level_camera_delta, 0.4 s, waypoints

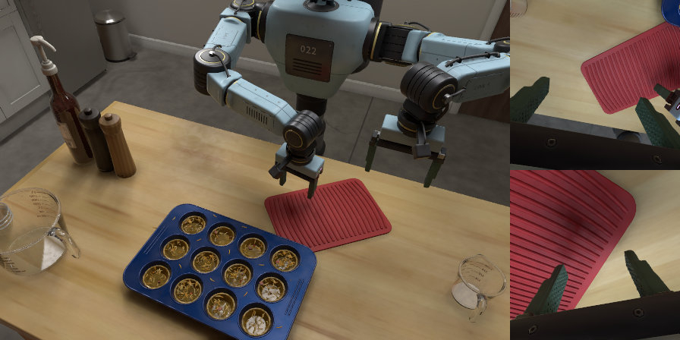R 106 748 701, 1 99 10, -84 -4 54, 73. L 297 574 578, 0 100 0, -92 0 39, 110. Camera 795, 0 70 72, 100 1 0

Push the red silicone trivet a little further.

R445500458493557504489 L500500500
